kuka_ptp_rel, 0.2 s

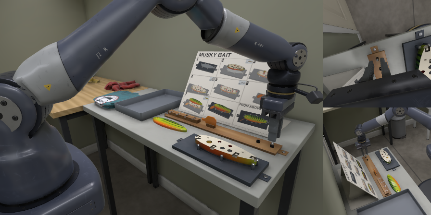R joints 26 64 48 0 68 63, 613 -274 48, 0 0 -100, -100 0 0, 21. Torso joints 524. Base. Camera 40 -438 332, 62 71 -33, 74 -67 -6

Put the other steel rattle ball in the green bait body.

PTP_REL {A1 -0.05, A2 0.16, A3 0.03, A4 -0.01, A5 -0.18, A6 0.05}
